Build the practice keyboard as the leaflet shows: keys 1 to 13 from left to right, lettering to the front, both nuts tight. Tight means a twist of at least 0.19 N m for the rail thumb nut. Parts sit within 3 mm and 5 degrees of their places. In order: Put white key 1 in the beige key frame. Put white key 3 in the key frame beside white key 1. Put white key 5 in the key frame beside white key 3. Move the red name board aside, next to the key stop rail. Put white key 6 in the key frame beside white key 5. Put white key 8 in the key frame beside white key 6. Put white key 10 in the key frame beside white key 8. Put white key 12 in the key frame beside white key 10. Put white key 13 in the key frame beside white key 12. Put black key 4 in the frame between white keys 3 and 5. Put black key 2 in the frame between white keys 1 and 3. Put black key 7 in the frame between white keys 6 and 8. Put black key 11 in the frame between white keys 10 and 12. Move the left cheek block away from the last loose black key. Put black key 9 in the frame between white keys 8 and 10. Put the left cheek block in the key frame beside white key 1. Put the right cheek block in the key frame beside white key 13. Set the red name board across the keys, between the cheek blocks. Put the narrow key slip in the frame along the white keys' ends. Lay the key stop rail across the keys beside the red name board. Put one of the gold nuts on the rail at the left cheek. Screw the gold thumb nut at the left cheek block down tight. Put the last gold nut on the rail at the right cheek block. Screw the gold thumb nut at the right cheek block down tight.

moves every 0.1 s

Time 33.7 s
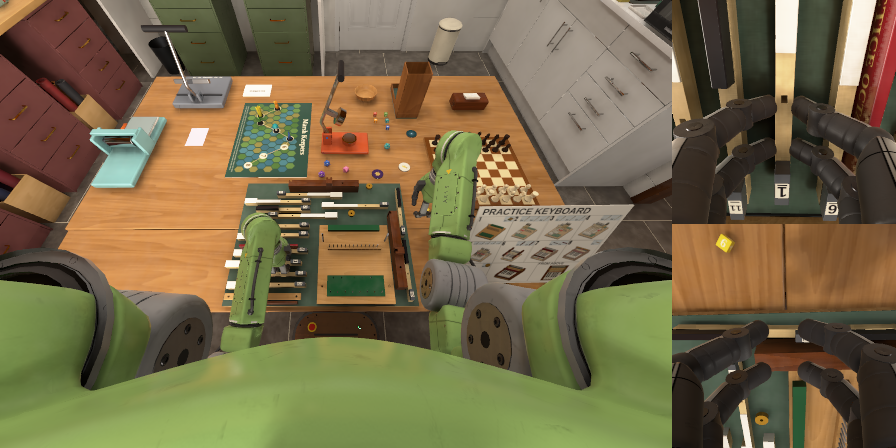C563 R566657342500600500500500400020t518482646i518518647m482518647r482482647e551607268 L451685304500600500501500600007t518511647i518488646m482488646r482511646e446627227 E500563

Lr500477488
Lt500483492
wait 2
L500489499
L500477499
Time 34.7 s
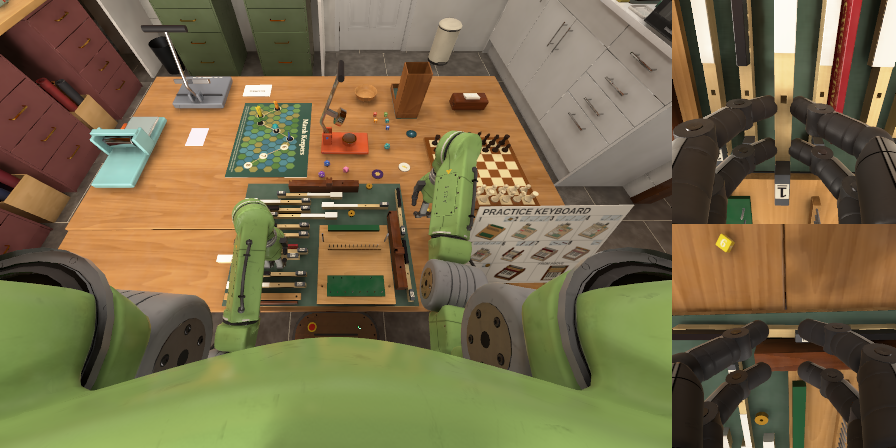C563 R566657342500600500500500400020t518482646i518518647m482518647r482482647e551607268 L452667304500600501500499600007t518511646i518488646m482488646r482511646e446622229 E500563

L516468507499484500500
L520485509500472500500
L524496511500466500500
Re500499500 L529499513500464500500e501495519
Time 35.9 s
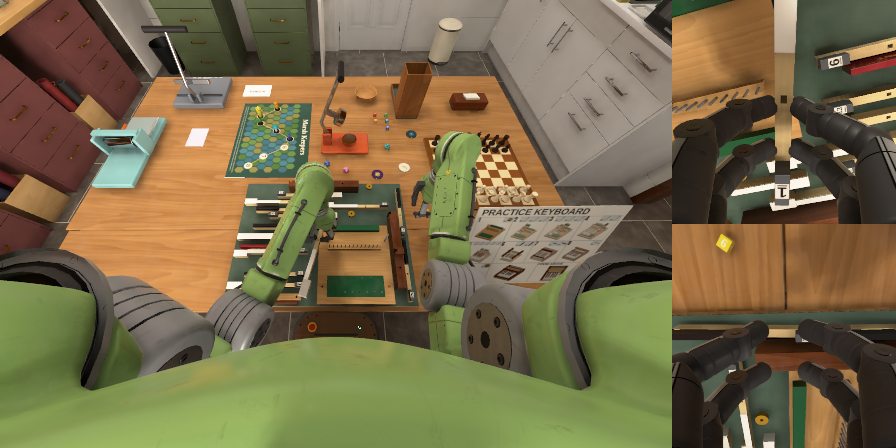C563 R566657342500600500500500400020t518482646i518518647m482518647r482482647e551608267 L485659320499600499402499520007t518511646i518488646m482488646r482511646e452612253 E500563

L515511506501479499500
L515519506501491499500
L509522504
L503518501
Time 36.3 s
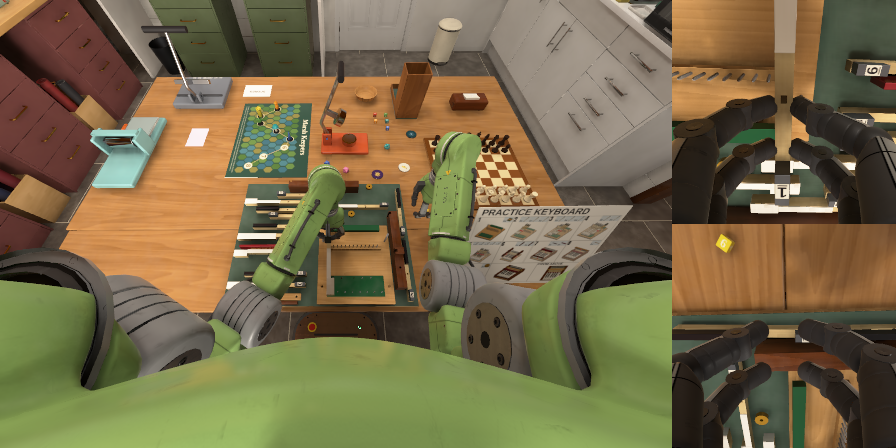C563 R566657342500600500500500400020t518482646i518518647m482518647r482482647e551608267 L491665323499600499400499500007t518511646i518488646m482488646r482511646e455615257 E500563

L500511499
hold
hold
hold
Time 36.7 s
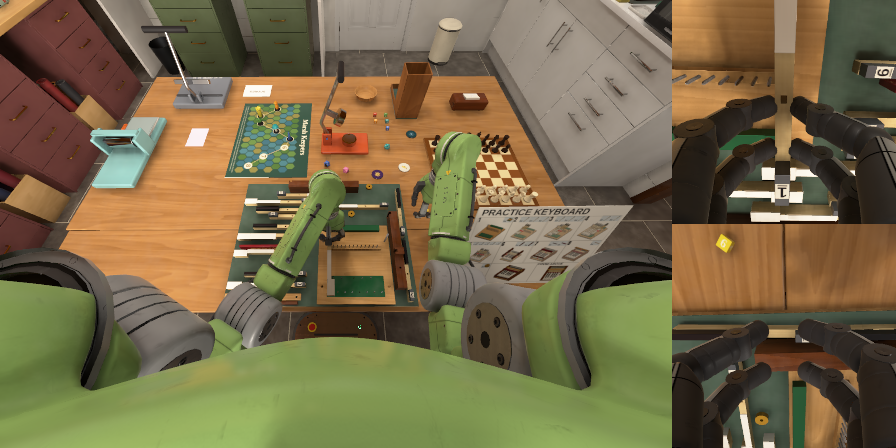C563 R566657342500600500500500400020t518482646i518518647m482518647r482482647e551608267 L491669323500600499400500500007t518511646i518488646m482488646r482511646e455616256 E500563

hold
L499501499
L499502498
L500503498500501500500
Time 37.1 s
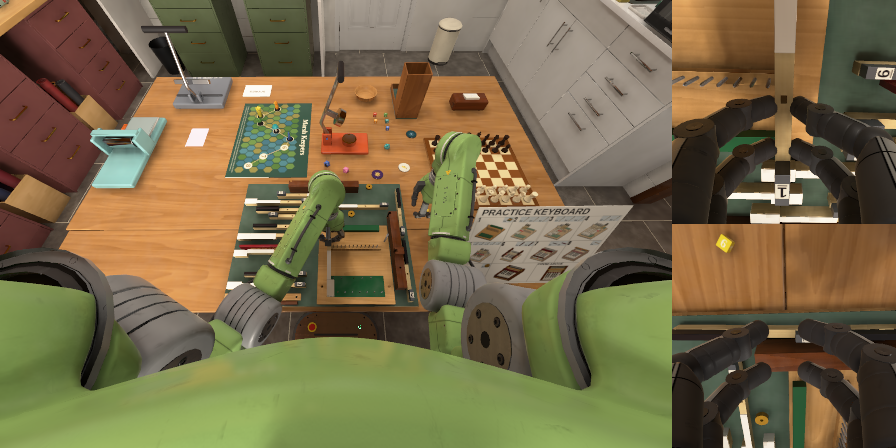C563 R566657342500600500500500400020t518482646i518518647m482518647r482482647e551608267 L491669323500600499400500500007t518511646i518488646m482488646r482511646e454617256 E500563

L500503498
L500504499
L499504499
L499505499
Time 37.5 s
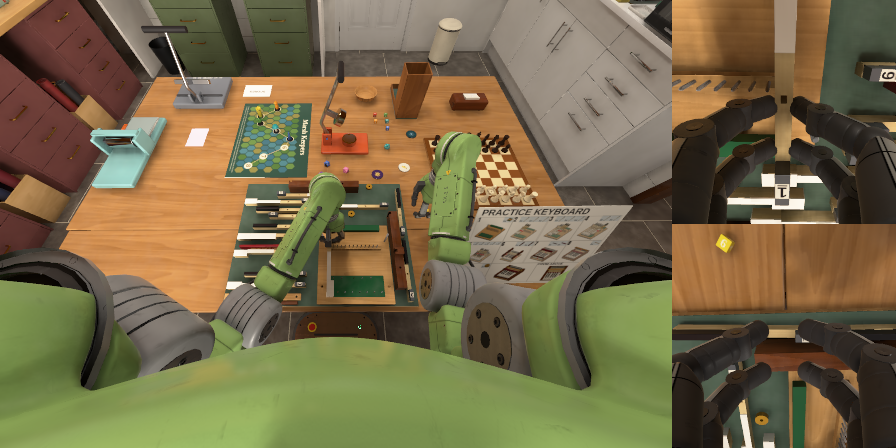C563 R566657342500600500500500400020t518482646i518518647m482518647r482482647e551608267 L491672323500600499400500501007t518511646i518488646m482488646r482511646e454617256 E500563

L499505499
L500504499501500500500
L500501499502500500500
L499500498503500500500
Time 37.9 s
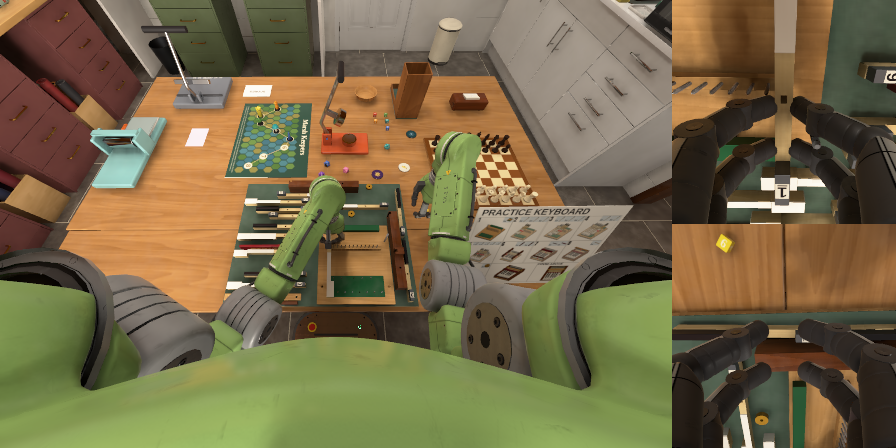C563 R566657342500600500500500400020t518482646i518518647m482518647r482482647e551608267 L491673323500600501400500501007t518511646i518488646m482488646r482511646e454618255 E500563

L499499498503500500500
L500499498502500500500
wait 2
Lt500485492i501523488m501522489r501479489
L499500499t500492497i500511496m500511496r500490496
